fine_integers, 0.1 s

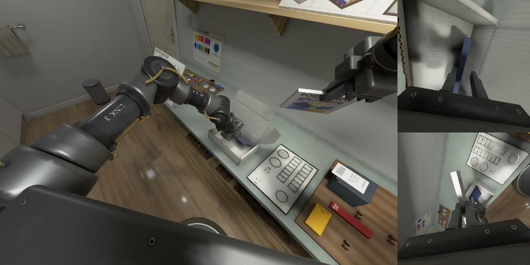R 492 -249 440, 45 0 -89, -89 1 -45, 9. L 614 -85 81, 44 -37 -82, 63 -53 57, 31. Base. Head 13 50. Camera 126 16 648, 62 14 -77, 22 -98 0
49218,-24941,44006,-19550,19648,-4640,919,61353,-8492,8145,23304,10834,3414,3123,0,0,0,2206,8803

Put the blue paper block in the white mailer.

49162,-24914,44062,-19542,19640,-4650,23,61368,-8502,8225,23301,10794,3416,4512,-5,0,-5,2186,8802
